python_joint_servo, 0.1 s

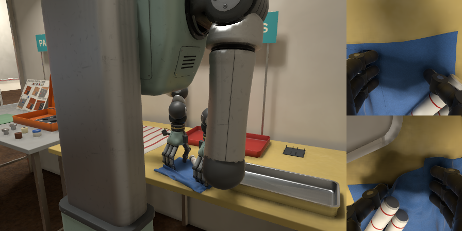R joints -12 2 -25 110 -18 -99 -120, 342 -63 818, -1 0 -100, -95 30 1, 60, tips 0 -34 144, 23 45 147, 0 45 147, -23 45 147. L joints 69 27 -111 101 -64 -24 -34, 394 114 818, -1 1 -100, 96 -28 -1, 64, tips 0 37 144, 23 -45 147, 0 -45 147, -23 -46 147. Torso joints 860. Base. Camera -464 -425 1281, 81 53 -24, 54 -84 -2
right.servo_j([-0.202, 0.033, -0.433, 1.915, -0.319, -1.733, -2.090])
right.gripper.move(0.060)
right.move_thumb(0.000, -0.034, 0.144)
right.move_index(0.023, 0.045, 0.147)
right.move_middle(0.000, 0.045, 0.147)
right.move_ring(-0.023, 0.045, 0.147)
left.servo_j([1.209, 0.469, -1.933, 1.770, -1.116, -0.414, -0.587])
left.gripper.move(0.064)
left.move_thumb(0.000, 0.037, 0.144)
left.move_index(0.023, -0.045, 0.147)
left.move_middle(0.000, -0.045, 0.147)
left.move_ring(-0.023, -0.046, 0.147)
torso.move(0.860)
base.move(0.000, 0.000, 0.000)

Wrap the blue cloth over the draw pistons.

right.servo_j([-0.202, 0.039, -0.437, 1.915, -0.319, -1.726, -2.084])
right.gripper.move(0.052)
right.move_thumb(0.000, -0.031, 0.144)
right.move_index(0.023, 0.040, 0.147)
right.move_middle(0.000, 0.039, 0.147)
right.move_ring(-0.023, 0.040, 0.147)
left.servo_j([1.208, 0.471, -1.933, 1.772, -1.114, -0.417, -0.588])
left.gripper.move(0.081)
left.move_thumb(0.000, 0.050, 0.145)
left.move_index(0.023, -0.049, 0.147)
left.move_middle(0.000, -0.049, 0.147)
left.move_ring(-0.023, -0.048, 0.147)
